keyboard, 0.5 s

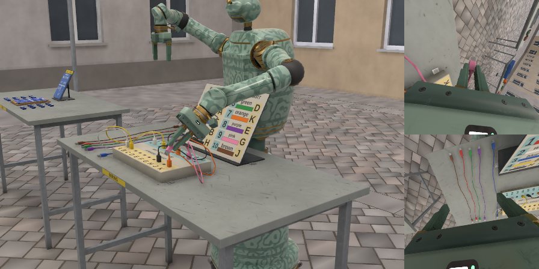R -195 161 2172, 0 100 0, 60 0 -80, 110. L -97 385 1402, -68 67 -29, -65 -74 -18, 14. Base. Camera 1395, 0 24 97, 100 1 0

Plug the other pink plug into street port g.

L> a30 r25 w89 i28 q21 j7 x14
